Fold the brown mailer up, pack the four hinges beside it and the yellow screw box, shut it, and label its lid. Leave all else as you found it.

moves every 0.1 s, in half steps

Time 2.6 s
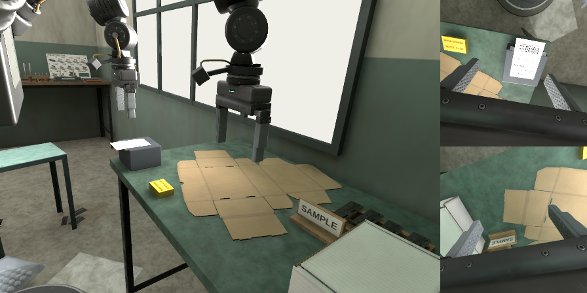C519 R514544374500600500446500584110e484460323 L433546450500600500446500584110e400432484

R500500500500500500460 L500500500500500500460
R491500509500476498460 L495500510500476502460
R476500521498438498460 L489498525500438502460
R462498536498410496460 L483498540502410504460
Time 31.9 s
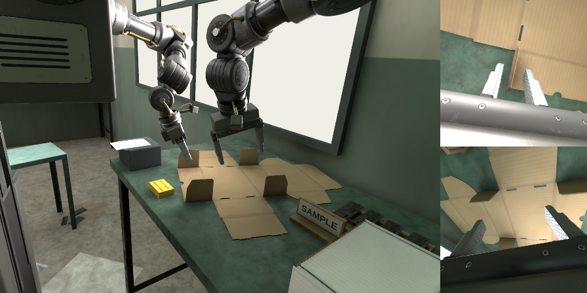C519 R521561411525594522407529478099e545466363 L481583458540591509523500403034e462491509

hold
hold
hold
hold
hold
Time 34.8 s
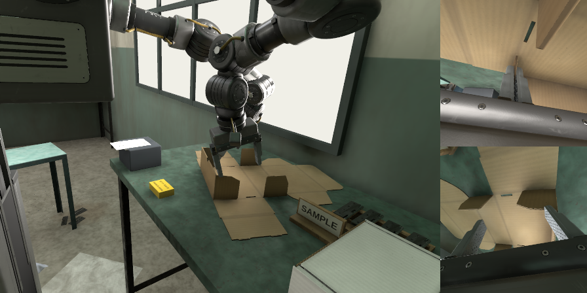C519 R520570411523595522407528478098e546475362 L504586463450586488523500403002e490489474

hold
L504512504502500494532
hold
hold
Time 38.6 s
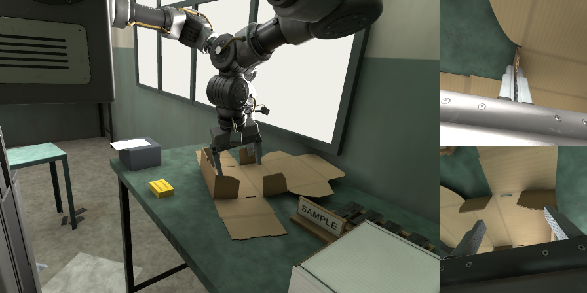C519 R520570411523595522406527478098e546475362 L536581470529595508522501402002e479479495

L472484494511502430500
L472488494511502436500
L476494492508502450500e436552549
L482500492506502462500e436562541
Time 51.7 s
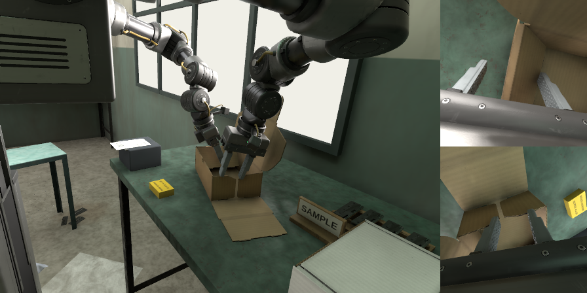C519 R515575410475596511406479475046e550483350 L508584463541591510526499403085e461492510

L494522526
L498510514
hold
hold
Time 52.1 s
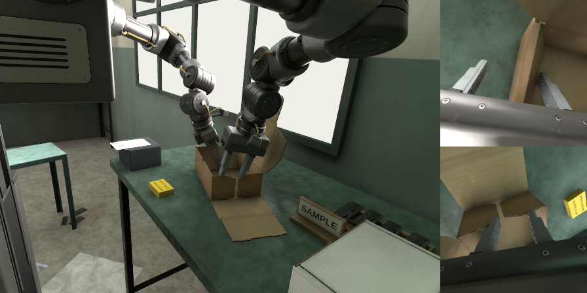C519 R515575410475596511406479475046e550483350 L507586466541591510526499403085e458494511

hold
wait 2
L498500500
hold
hold
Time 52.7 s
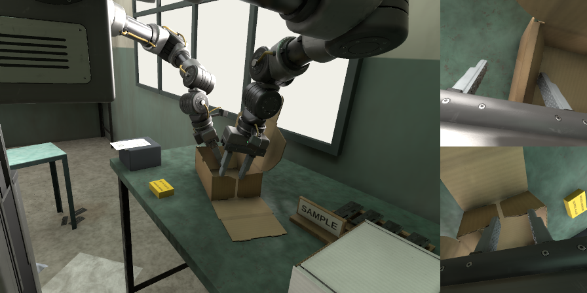C519 R515575410475596511406479475046e550483350 L507586465541591510526499403085e458494511

hold
L502504498502500502460
L504506494502500502460
L506508492500500500460
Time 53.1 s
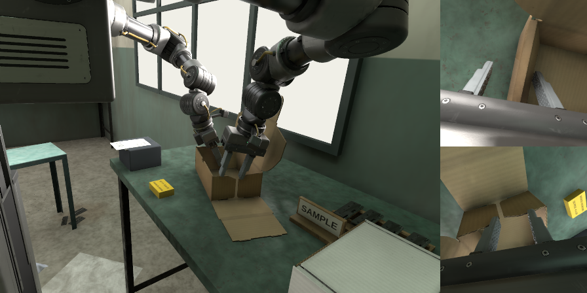C519 R515575410475596511406479475046e550483350 L507587464541591511526500403060e459494510

L506506494500500500460
L506504496500500500460
L504502500500500500462
hold
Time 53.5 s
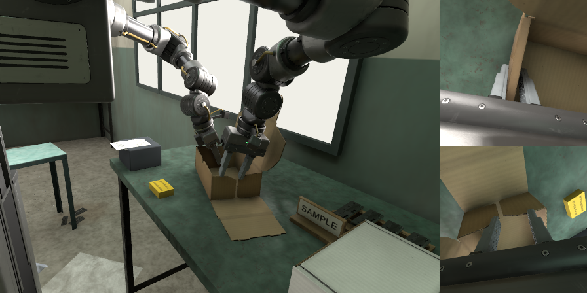C519 R514575410475596511406478474045e550483350 L508587464541591510526499403012e460495509

hold
hold
hold
hold
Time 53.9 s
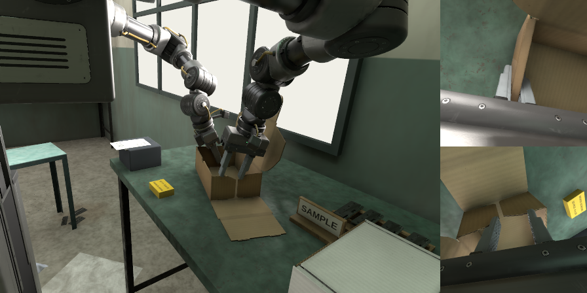C519 R514575410475596510406478474045e550483350 L508587464541591511526500403009e460495510

L502510498500500500508
L502516498
L502526498
L502532498
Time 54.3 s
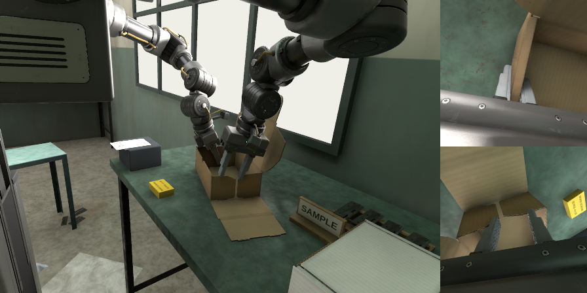C519 R514575410475596511406478474046e550483350 L508588464540591511526500403010e460495509

L502534500
L502536500500500498508
L504534500
hold
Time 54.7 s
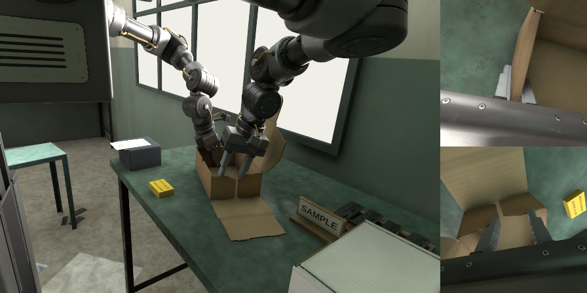C519 R514575410475596511406479475046e550483350 L507589464536593510526500403010e461496509

hold
hold
R496516502 L508520502502502488490
R494506504498500500500 L508510502
R496474506500500490500e500470508
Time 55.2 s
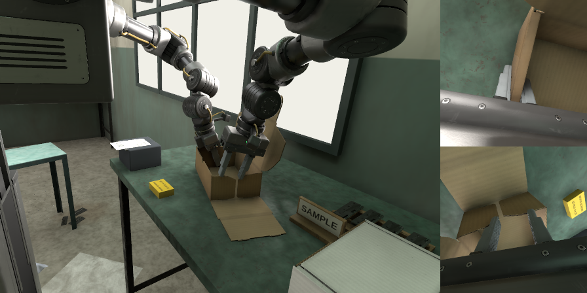C519 R514575410475596510406479475046e550483350 L507589464536593510526500403010e461496509

R500444506504502482500e502444508
R502446504504502484500e500450506 L508508504e490508502
hold
hold
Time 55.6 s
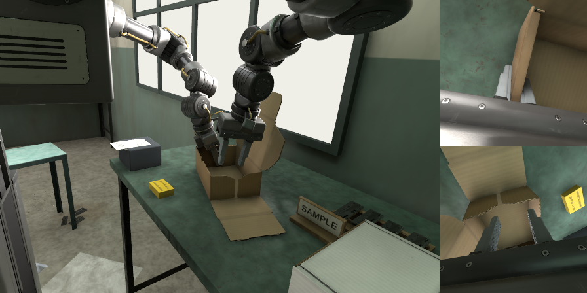C519 R514566410485598513404488475046e550475352 L507589464539592510525500403009e460495509

hold
hold
hold
R500500502
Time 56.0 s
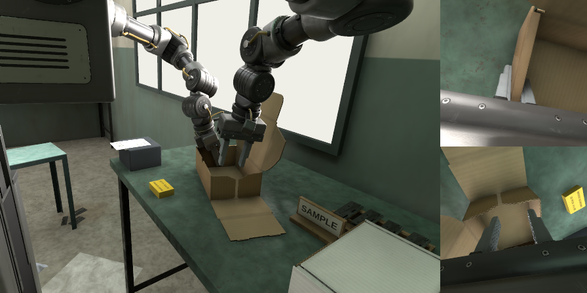C519 R514567410484598512404488475046e550475352 L508589464538592510525500403009e460495509

R502502504
hold
L506512502
hold
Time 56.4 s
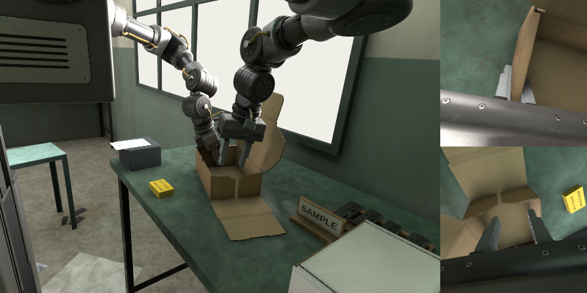C519 R514567410484598512404488475046e550475352 L508589464538592510525500403009e460495509

hold
R502500474500466492468
R503498448500434484500
R505496434502418482500
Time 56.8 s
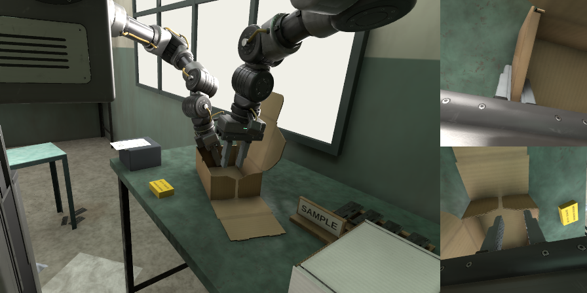C519 R514567407486599510408491461034e551473351 L508589464538592510525500403009e460495509

R505496434502416482500
R509500436500416482500e506472482
R515504438500418482500e502476486
R523512434496424486500
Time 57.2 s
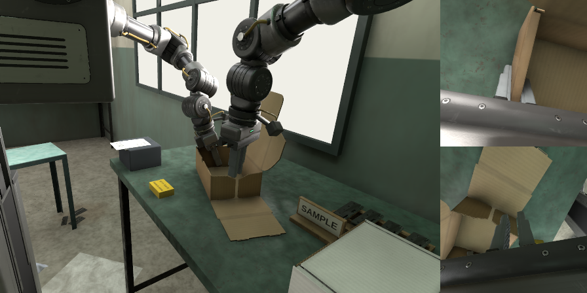C519 R516566392496600506451503413014e552467347 L508589464538592510525500403009e460495509

R533520426492430492500
R547532422488436496500
R555540421486440496500
R559544423484442496500
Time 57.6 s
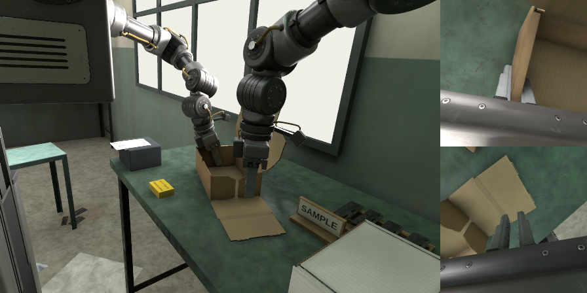C519 R524572376500600498495498400014e554469337 L508589464538592510525500403009e460495509

R557548429484444498500
R543564450490460500500e504552464
R526574470494478500500e500568478
R510554488
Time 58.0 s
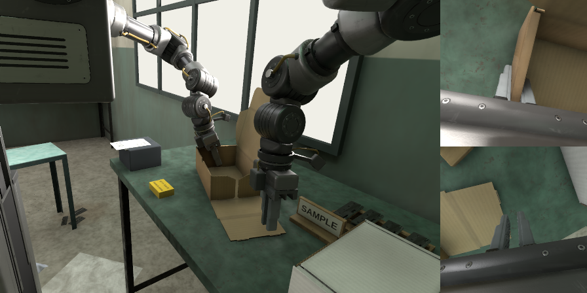C519 R533584365502599490524490403014e555478330 L508589464538592510525500403009e460495509

R504522500
hold
hold
hold
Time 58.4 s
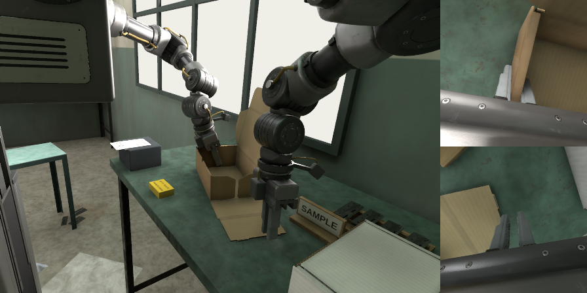C519 R533587365502599490524490404014e555480330 L508589464538592510525500403009e460495509

R502500502500498500500
R502504500
R502522500500500500500
R502538498
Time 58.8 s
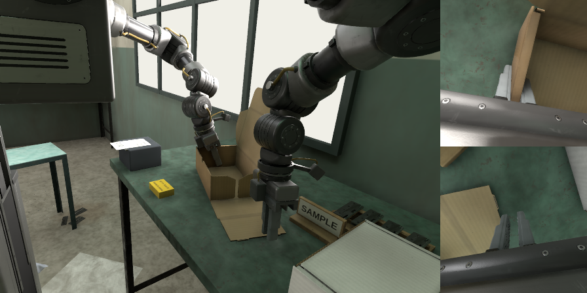C519 R533588365503599490525490404014e555481330 L508589464538592510525500403009e460495509

R502536500
R502522506
R496508516
R494506526
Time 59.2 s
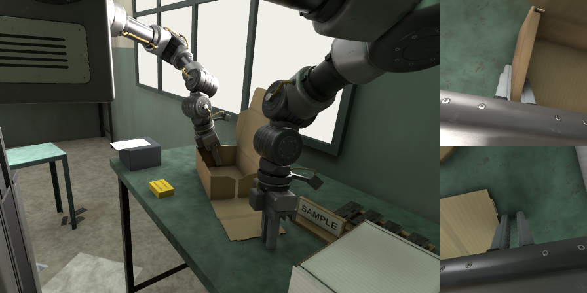C519 R533592365503599490525489404013e554485331 L508589464538592510525500403009e460495509

R494504524
R496502520
R498496512
R498488514
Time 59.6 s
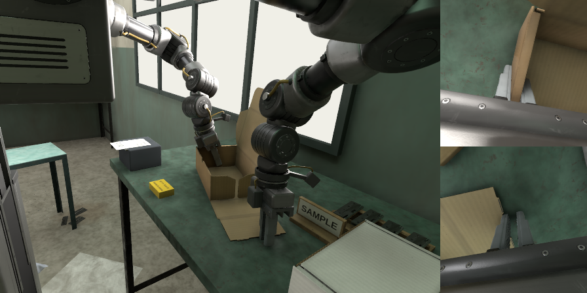C519 R533592367503599489525489404013e554485333 L508589464538592510525500403009e460495509

R498478514508500500500
R496470518514500500500
R494460520522500498500
R494452524528500494500
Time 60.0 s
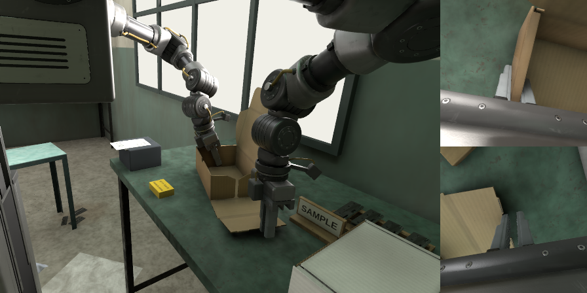C519 R533587368504600496525495403012e555482329 L508589464538592510525500403009e460495509

R494440530532500488500
R492432538532500484500e506464468
R490426548532502484500e502456490
R487426560530504484500
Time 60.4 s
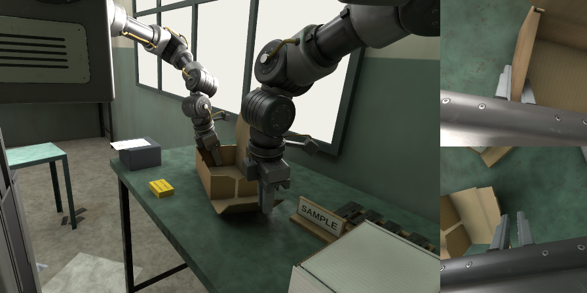C519 R531574374514598517525513404013e556474322 L508589464538592510525500403009e460495509

R485430570528504482500
R483438572524504482500
R488464550514504488500
R496486524506502496500
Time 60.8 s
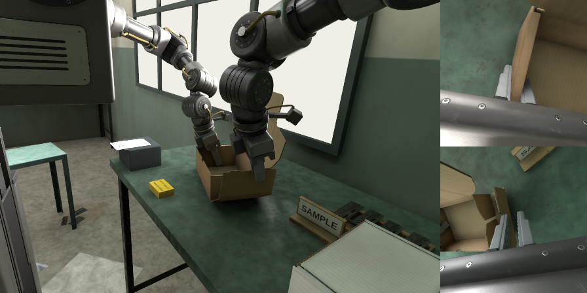C519 R528562386526592531524525406014e555467334 L508589464538592510525500403009e460495509

L506512500
hold
hold
hold
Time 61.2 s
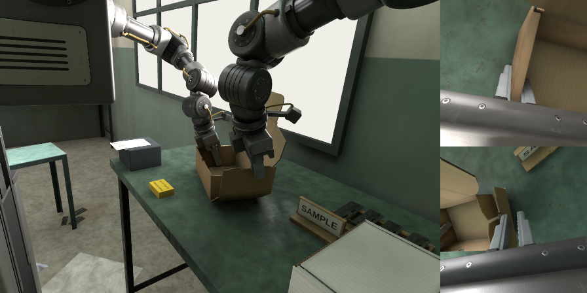C519 R528562387526591532524526406014e555467334 L508589464537592510525500403009e461495509

R498498512504502496540
R496494520506502492540
R492492528508504492540
R492492534508504492540
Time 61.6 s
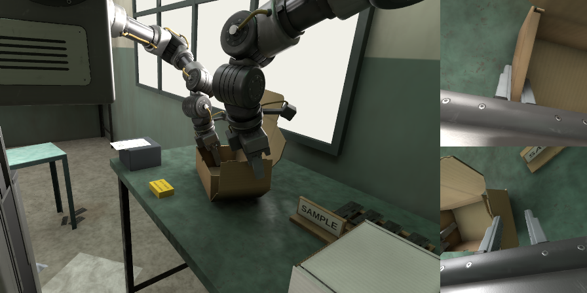C519 R527560390530589535523528407045e553467340 L508589464537592510525500403009e460495509

R490496542506504492540
R488500550504502494500
R487506562
R485514570
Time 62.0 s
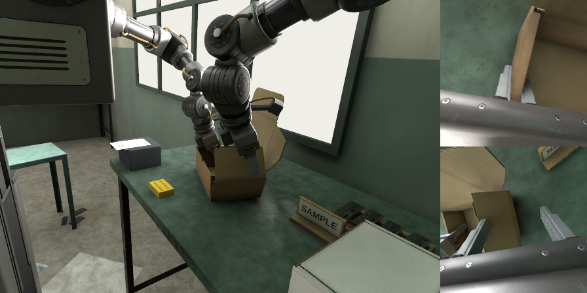C519 R524560399534586537523531408085e549466354 L508589464538592510525500403009e461495509

R485526572498500500500
R485536568496500498500e469524568
R489548556490500496500
R490556544484500496500
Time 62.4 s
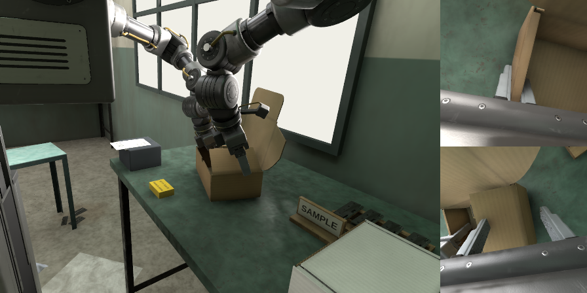C519 R521566413536587534523527407084e543471367 L508589464538592510525500403009e460495509

R496562524478500496500
R500564508474500494500
R504560490470500492500
R506554476470498492500
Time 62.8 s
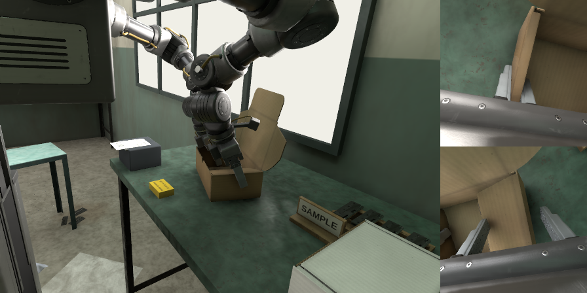C519 R521579415539590519524510403085e535480378 L508589464537592510525500403009e461495509

R508544466480500496500
R510536464490500498500
R510522476
R506510490
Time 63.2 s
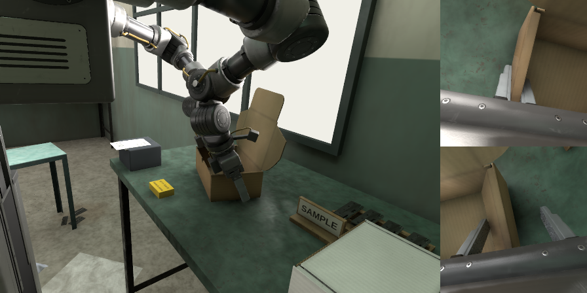C519 R522586409541590511524500403085e534485378 L508589464537592510525500403009e460495509

hold
hold
R502504506500500500460
R502506510500500500460
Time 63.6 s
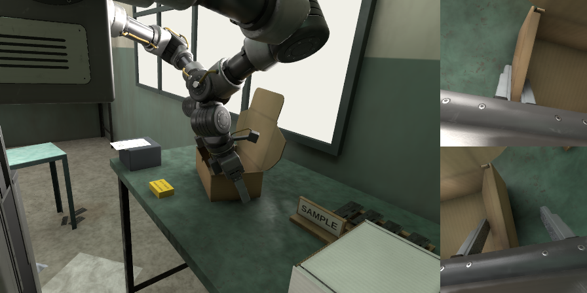C519 R522586409541590511524500403082e534485378 L508589464537592510525500403009e460495509

R502508512498500500460
R502508510498500500460
R502506506500500500460
R504506498498500500460
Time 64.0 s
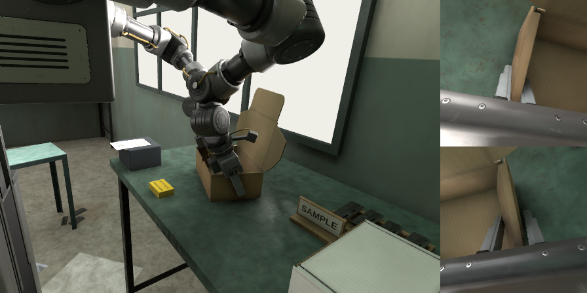C519 R521587412541590512524501403027e533486379 L508589463538592509525500403009e461495509

hold
hold
R506506494
hold
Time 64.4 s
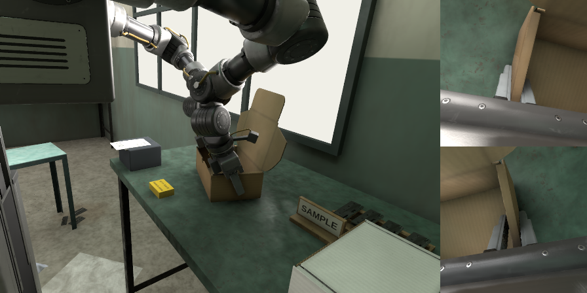C519 R522587411541591512524502403018e534485378 L508589463537592509525500403009e461495509

hold
hold
hold
hold
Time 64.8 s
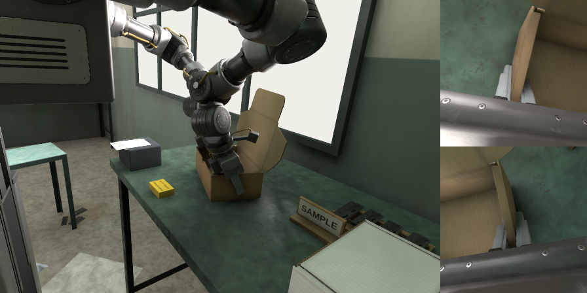C519 R522587411541591510524500403009e533485379 L508589464537593510525500403009e461495509

R502514504500500500497
R502520504
R502528504
R502536504502500500508
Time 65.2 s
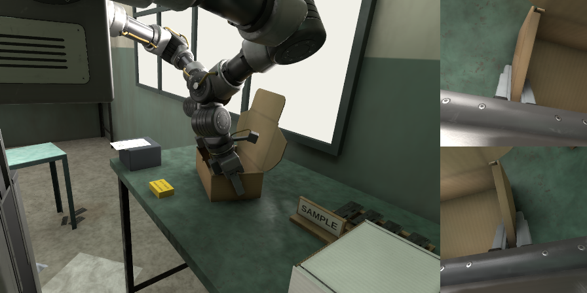C519 R522587411541591510525499403009e533486379 L508589464536593510525500403009e461495509

R502540504
R504536504
hold
hold
